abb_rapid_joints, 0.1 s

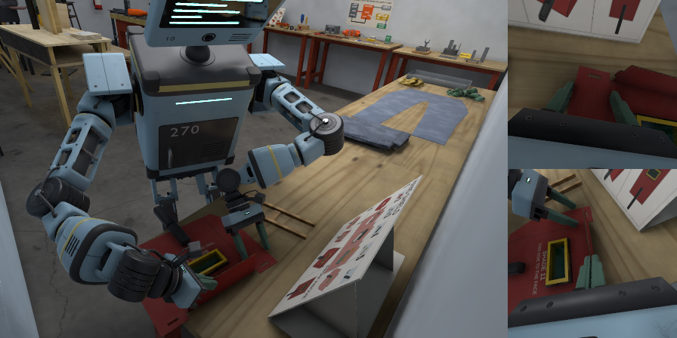R joints 79 31 -52 71 -78 82 -77, 559 -126 877, -16 72 -67, 97 23 2, 1. L joints 108 11 -116 111 -145 90 128, 479 35 837, 68 12 -73, 23 -97 5, 68. Torso joints 428. Base. Camera 991 -277 1468, -75 41 -52, 44 89 7
T_ROB_R: MoveAbsJ [79.1,30.9,-52.4,71.2,-77.8,81.7,-76.6], vmax, fine, tool0;
T_ROB_R: g_MoveTo 1.2;
T_ROB_L: MoveAbsJ [108.3,10.6,-115.8,111.4,-144.5,90.0,127.7], vmax, fine, tool0;
T_ROB_L: g_MoveTo 67.6;
Set_torso [427.7];
Set_base [0.0,0.0,0.0];

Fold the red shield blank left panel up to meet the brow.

T_ROB_R: MoveAbsJ [78.9,30.9,-52.3,71.5,-77.9,81.3,-76.6], vmax, fine, tool0;
T_ROB_R: g_MoveTo 0.3;
T_ROB_L: MoveAbsJ [109.0,10.6,-114.9,111.8,-143.9,89.9,127.1], vmax, fine, tool0;
T_ROB_L: g_MoveTo 65.9;
Set_base [0.0,-0.1,0.0];
